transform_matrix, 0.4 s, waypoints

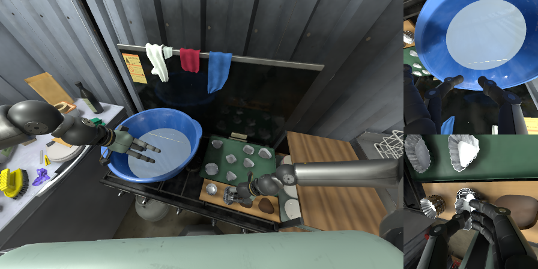R 329 -172 751, 11 39 -91, -26 -88 -40, 0, tips 0 -10 145, 23 7 147, 0 8 146, -23 7 147. L 475 252 1005, 41 -28 -87, 57 82 1, 27, tips 0 23 145, 23 -102 129, 0 -21 146, -23 -103 129. Base. Head -2 50. Camera 131 -2 1479, 64 -2 -77, -3 -100 0
right matrix: 0.958 -0.265 0.114 0.329 -0.288 -0.875 0.389 -0.172 -0.003 -0.405 -0.914 0.751; gripper: 0.000; thumb: 0.000 -0.010 0.145; index: 0.023 0.007 0.147; middle: 0.000 0.008 0.146; ring: -0.023 0.007 0.147
left matrix: -0.709 0.570 0.415 0.475 0.498 0.821 -0.279 0.252 -0.500 0.009 -0.866 1.005; gripper: 0.027; thumb: 0.000 0.023 0.145; index: 0.023 -0.102 0.129; middle: 0.000 -0.021 0.146; ring: -0.023 -0.103 0.129
base: 0.000 0.000 0.000
head: -0.033 0.874

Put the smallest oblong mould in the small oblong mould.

right gripper: 0.009; thumb: 0.000 -0.015 0.145; index: 0.023 0.013 0.146; middle: 0.000 0.014 0.146; ring: -0.023 0.013 0.147
left matrix: -0.709 0.570 0.415 0.475 0.498 0.821 -0.278 0.252 -0.499 0.010 -0.866 1.005; index: 0.023 -0.103 0.129; middle: 0.000 -0.022 0.146
